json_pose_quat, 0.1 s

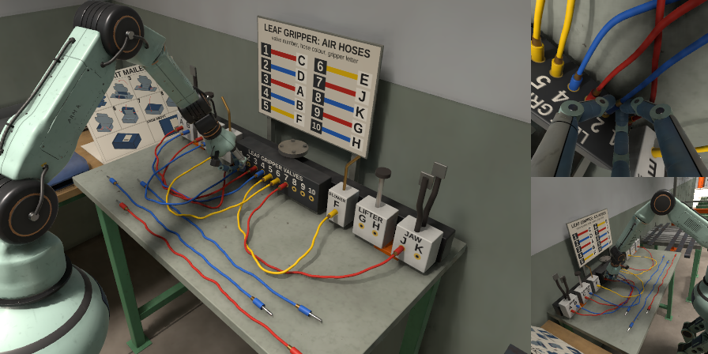R 597 97 54, 44 -16 -88, -10 97 -22, 5, tips 0 -15 146, 5 7 143, -5 7 144. Base. Camera -135 -771 752, 59 60 -54, 71 -70 0
{"arm": {"position": [0.597, 0.097, 0.054], "rotation": [0.221, -0.075, 0.968, -0.098], "gripper": 0.005, "thumb": [0.000, -0.015, 0.146], "index": [0.005, 0.007, 0.143], "middle": [-0.005, 0.007, 0.144]}, "base": [0.000, 0.000, 0.000]}

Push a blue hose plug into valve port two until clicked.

{"arm": {"position": [0.606, 0.097, 0.053], "rotation": [0.222, -0.068, 0.968, -0.098], "gripper": 0.026, "thumb": [0.000, 0.014, 0.127], "index": [-0.022, -0.012, 0.118], "middle": [0.023, -0.013, 0.117]}}
